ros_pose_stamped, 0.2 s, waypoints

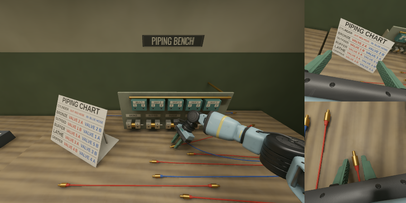R 578 -137 877, -14 48 -86, 96 27 -1, 30. L 360 516 1251, 83 -9 -55, -11 -99 0, 110. Base. Camera 170 0 1403, 87 0 -49, 0 -100 0
right_pose: {position: {x: 0.5784, y: -0.1369, z: 0.8774}, orientation: {x: -0.585, y: -0.767, z: -0.154, w: 0.211}}
right_gripper: {position: 0.0296}
left_pose: {position: {x: 0.3603, y: 0.5157, z: 1.2511}, orientation: {x: 0.879, y: -0.048, z: 0.475, w: 0.024}}
left_gripper: {position: 0.1100}
base: {forward: 0.0000, left: 0.0000, turn_left: 0.000}

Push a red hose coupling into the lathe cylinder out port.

right_pose: {position: {x: 0.5784, y: -0.1369, z: 0.8654}, orientation: {x: -0.586, y: -0.767, z: -0.155, w: 0.210}}
left_pose: {position: {x: 0.3606, y: 0.5151, z: 1.2522}, orientation: {x: 0.876, y: -0.048, z: 0.479, w: 0.023}}
base: {forward: 0.0003, left: 0.0001, turn_left: 0.000}
